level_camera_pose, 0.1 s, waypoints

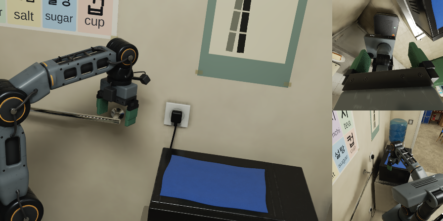R -81 589 1311, -1 100 0, 82 1 -57, 94. Camera 1874, 4 39 92, 99 -11 0
R480647578499600500582501443094

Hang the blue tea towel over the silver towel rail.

R497655574500600500591500459094
